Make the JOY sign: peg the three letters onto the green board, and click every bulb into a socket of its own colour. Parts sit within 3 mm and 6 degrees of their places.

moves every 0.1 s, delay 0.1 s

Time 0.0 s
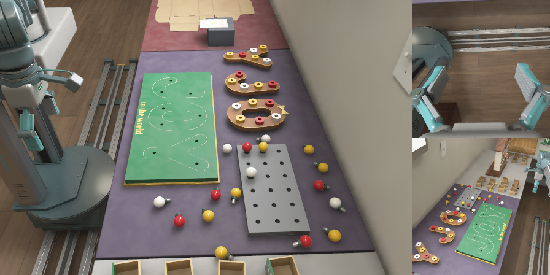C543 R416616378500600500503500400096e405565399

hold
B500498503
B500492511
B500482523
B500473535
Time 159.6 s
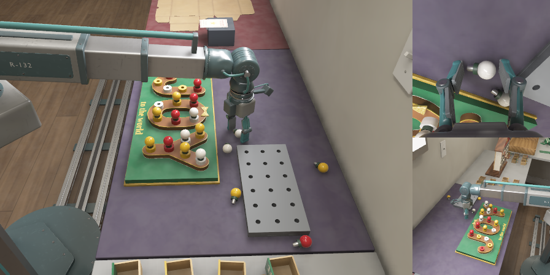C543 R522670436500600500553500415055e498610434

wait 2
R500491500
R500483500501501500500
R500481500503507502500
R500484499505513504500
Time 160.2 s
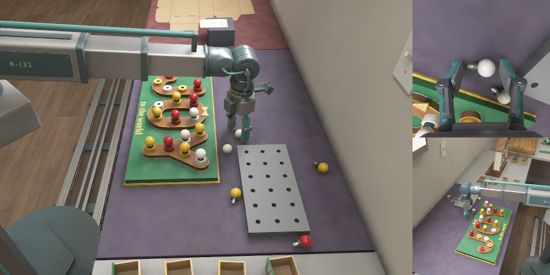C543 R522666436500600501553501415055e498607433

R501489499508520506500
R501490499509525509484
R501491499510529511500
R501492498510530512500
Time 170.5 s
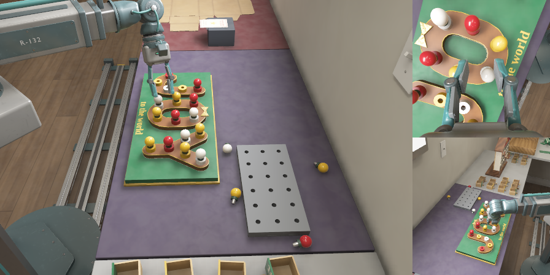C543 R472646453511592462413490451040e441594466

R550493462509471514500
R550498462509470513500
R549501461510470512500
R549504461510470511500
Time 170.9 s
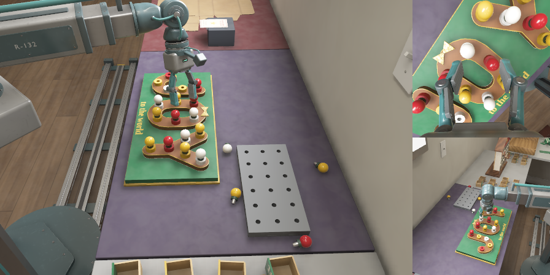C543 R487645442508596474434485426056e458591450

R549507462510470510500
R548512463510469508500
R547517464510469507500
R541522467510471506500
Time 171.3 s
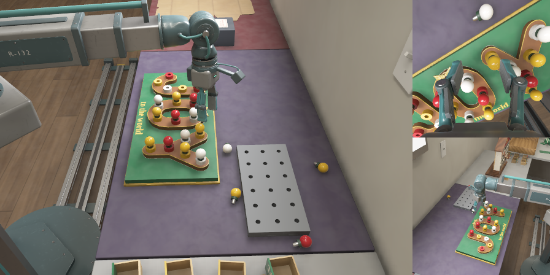C543 R505649427503599490471491405056e477592433

R535526473510474505500
R523527481508479504500
R514524489506485502500
R505516495
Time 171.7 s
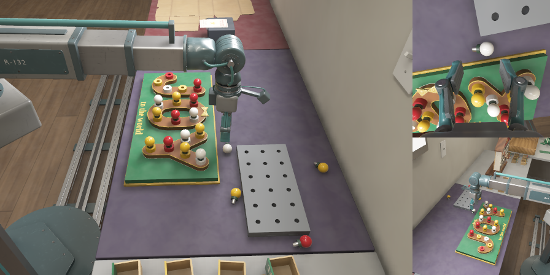C543 R513658421500600500494500400056e488599421

R502508499
R500502500500499500500
hold
hold
R500500500
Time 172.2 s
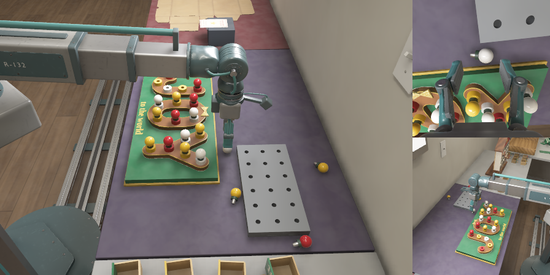C543 R514659421500600500496500400056e489601420

R500504500
R500511500500499500500
R500518500
R500521500
R500520500
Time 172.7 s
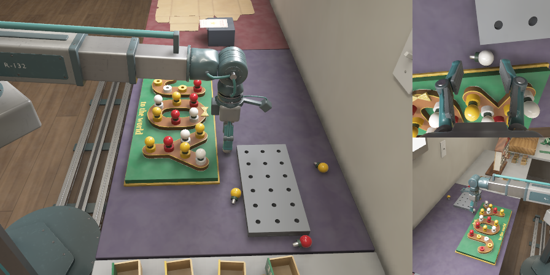C543 R514663421500600500497500400056e489605421

R500517500
R500513500
R500509500
R500505500
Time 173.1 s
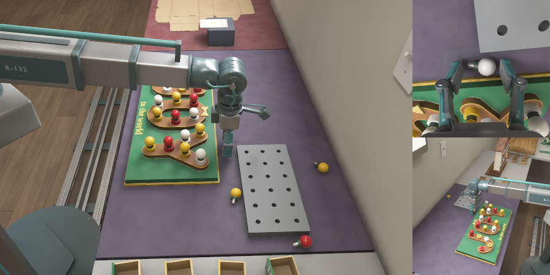C543 R514669421500600500497500400056e489609420

hold
hold
R500500500500500500460
R500500500500500500460
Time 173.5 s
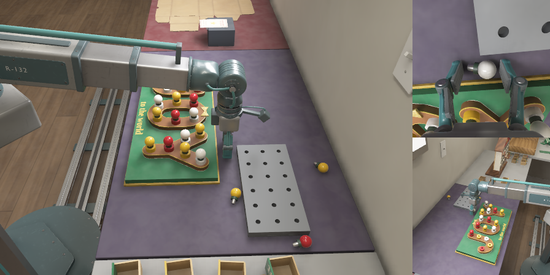C543 R514670421500600500497500400053e489610421

R500500500500500500460
R500500500500500500460
R500500500500500500490
R500500500500500500490
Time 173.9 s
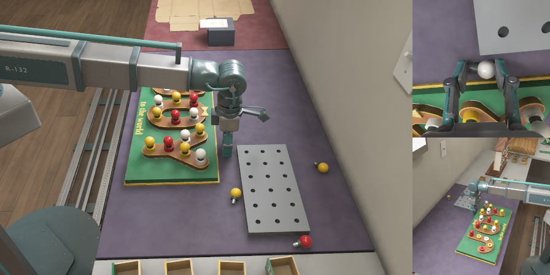C543 R514670421500600500497500400040e489610420

R500500500500500500490
hold
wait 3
R500495500
R501488501
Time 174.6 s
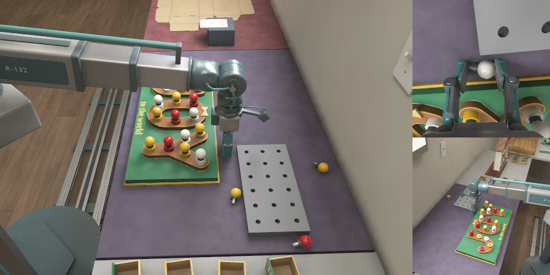C543 R514670421500600500497500400040e489610421

R504479507
R507475515
R512485527
R516500534500501500500
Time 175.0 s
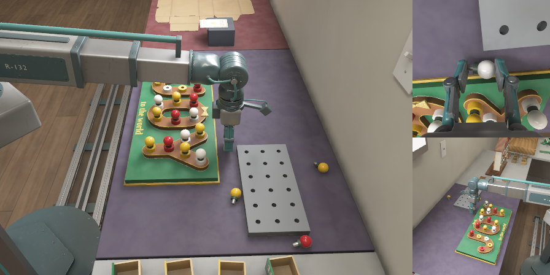C543 R516663425500600500497500400040e491604424

R514514530
R510520520
R504518509
R502513504
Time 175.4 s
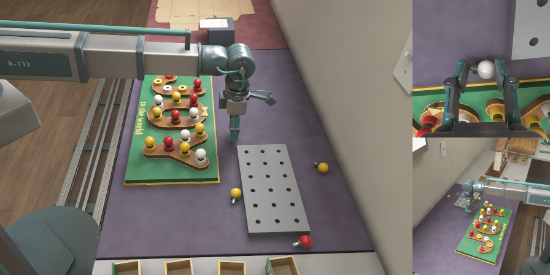C543 R519668433500600500496500400040e495608431

R500508501
hold
hold
hold
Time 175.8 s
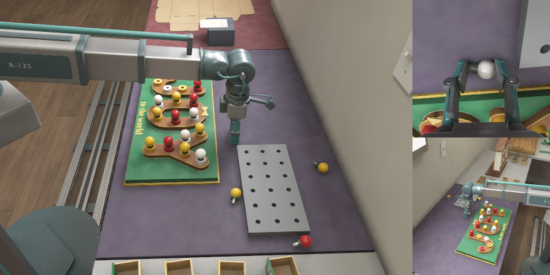C543 R520670434500600500496500400040e495610431

R500500500500500500515
hold
hold
hold
hold
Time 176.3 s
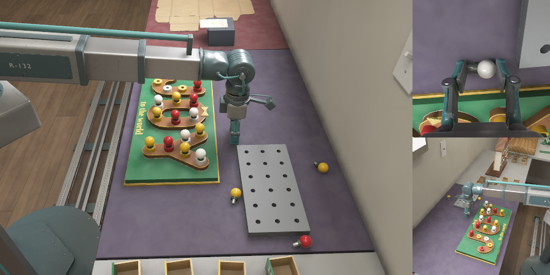C543 R519670434500600500496500400055e495610431

hold
hold
hold
R500492500
R500484500500501500500
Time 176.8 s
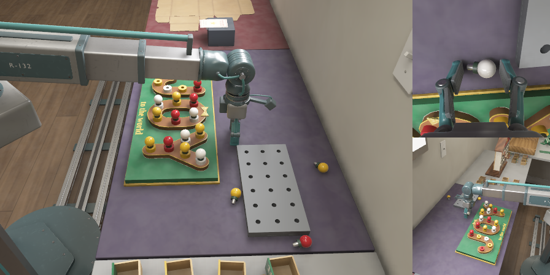C543 R519670434500600500496500400055e495610431

R500480500503506500500
R500484500506513500500
R500489499510520501500
R500491498513525502484
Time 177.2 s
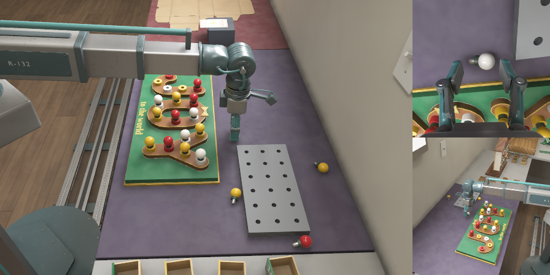C543 R519664434500600506484506402055e495605429

R500491497515528504500
R500491498515529505500
R500491498515529506500
R500492498515528507500
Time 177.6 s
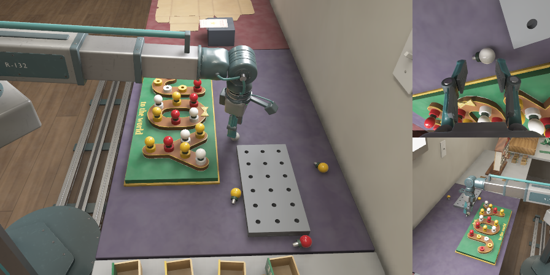C543 R520661433500598521455519412039e495603420

R500492497515528508500
R501492496515527510500
R501492496515527511500
R500493496515526512500
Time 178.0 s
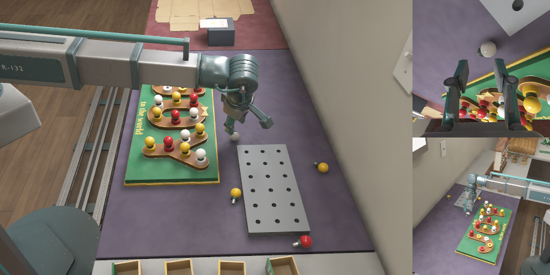C543 R520658432500592538427526436039e495604410

R500493495515526513500
R500494494515525514500
R500497493515525516500
R500500493516524517500
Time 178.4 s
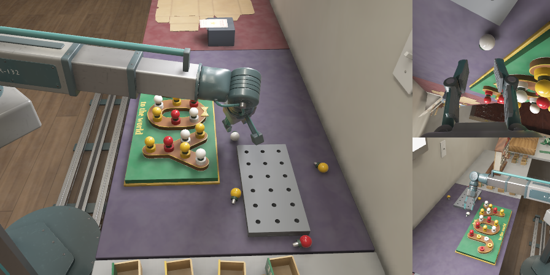C543 R520656430500583556407520470039e495606401

R500503494515522517500
R500506496513519515500
R500507497510514512500
R499508499507510509500
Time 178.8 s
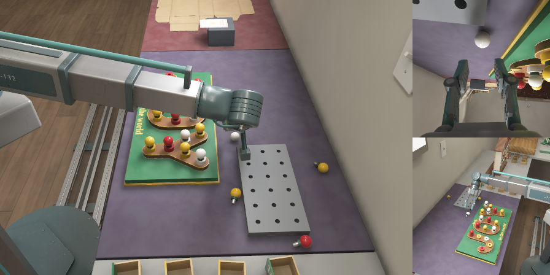C543 R520657428500573568400505495039e495612394

hold
R500503500
hold
hold
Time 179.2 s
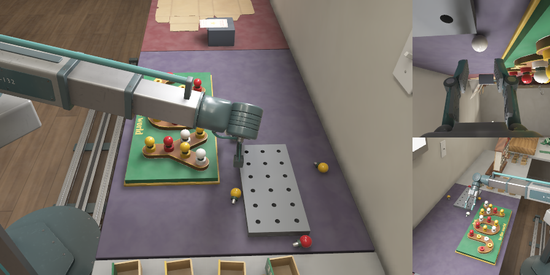C543 R520659428500571571400500500039e495615392

R501507502500501500500
R501513504500503500500
R501519506
R501520506
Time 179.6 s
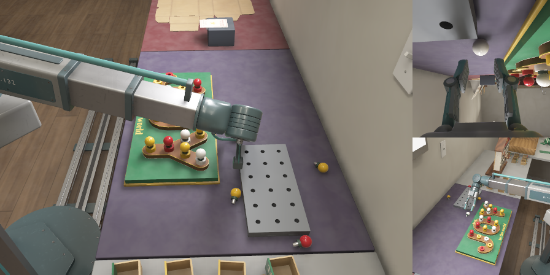C543 R520662429502571571400500503039e494618393

R501518505
R501515505
R500511504
R500507503
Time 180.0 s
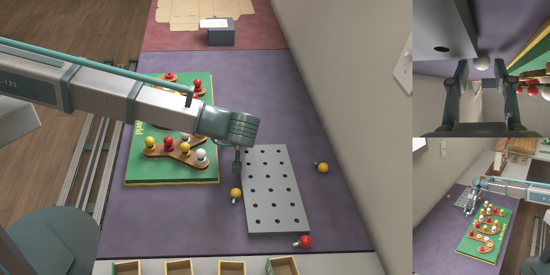C543 R520668431502571571400500503039e495623395

R500503501
hold
R500500500500500500461
hold
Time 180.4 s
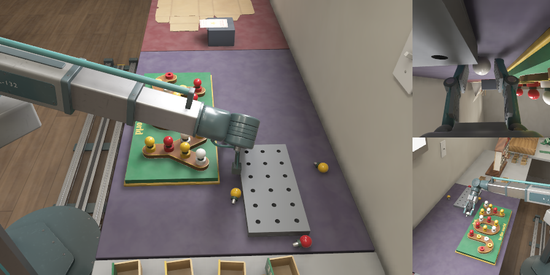C543 R520669431502571571400500503038e495623395

hold
hold
hold
hold
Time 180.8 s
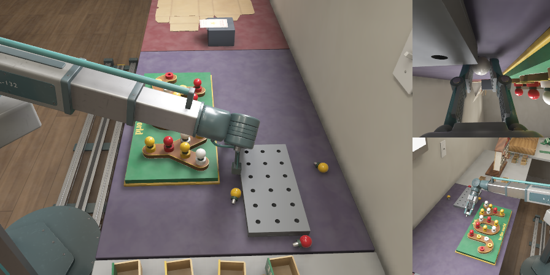C543 R520669431502571571400500503025e495623395

hold
hold
R500491500
R499482501499500500500
R495471504494500500500
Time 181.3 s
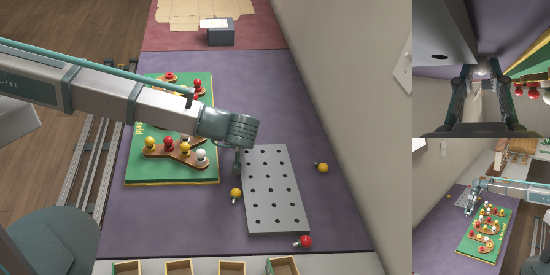C543 R520667431502571571400500503025e495621395

R490465510488500500500
R481462519481499500500
R471463528476499500500
R463467536473499500500
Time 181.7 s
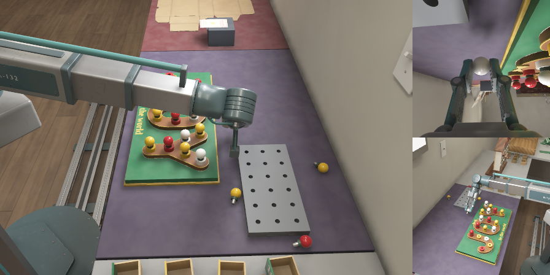C543 R515654436502583556400501502025e489605407

R459472540472499500500
R457477542472499500500
R456481543472499500500
R456485544472499500500
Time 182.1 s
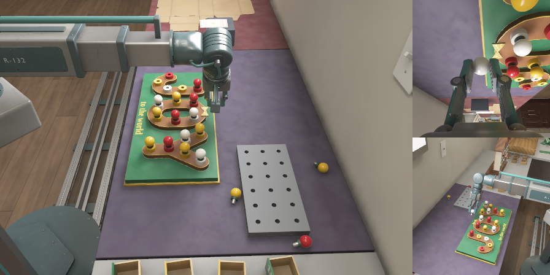C543 R500645451501597525400501500025e474591433

R455488544472499500500
R455493544472499501500
R454496544472500501500
R454501545472500501500
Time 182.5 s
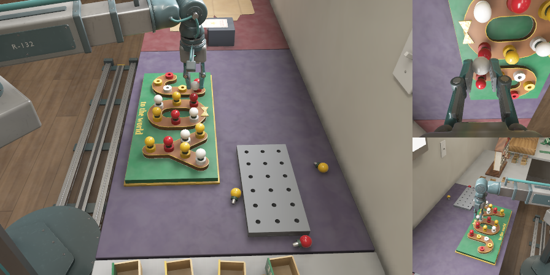C543 R484642466501600492400501499025e460587461

R455506544472499500500
R459513540473499500500
R465518534476499501500
R476522524482500501500
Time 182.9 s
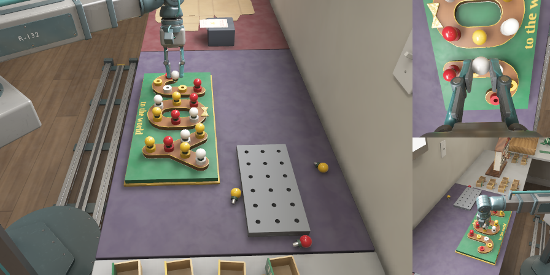C543 R470645480502592460400501498025e448593488

R486522515487500501500
R494516507
hold
hold
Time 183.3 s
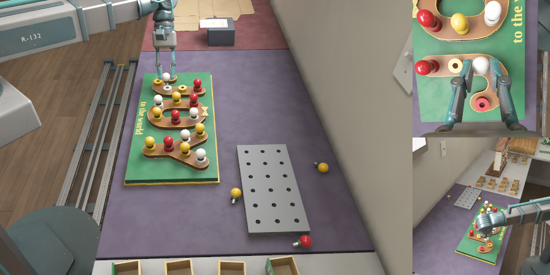C543 R466651483501586450400500498025e446601496

hold
R501502500
R501504500
R501506500
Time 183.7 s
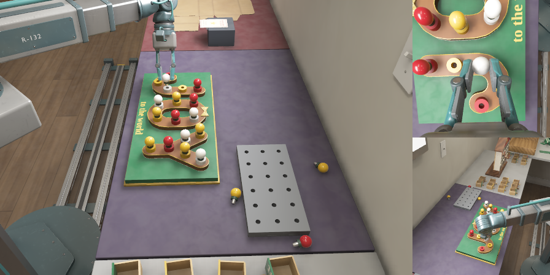C543 R466652483501587450400500498025e446601496

R501507500
R501508500
R500510500
R500511499
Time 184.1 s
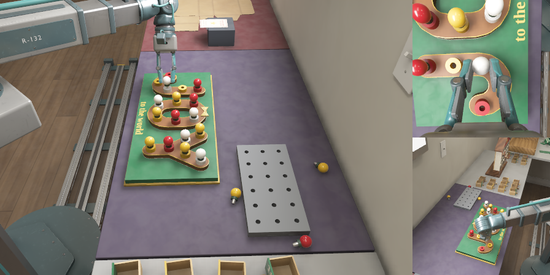C543 R467655483501587450400500498025e446603496

R500512499
R500511498
R500512498
hold
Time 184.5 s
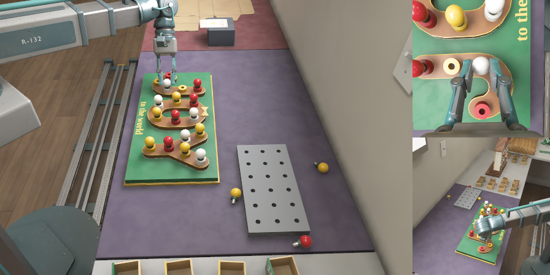C543 R466656483502586449400501498025e446605497

hold
R500508499501500501500
R500504499
R500501500
R500499500
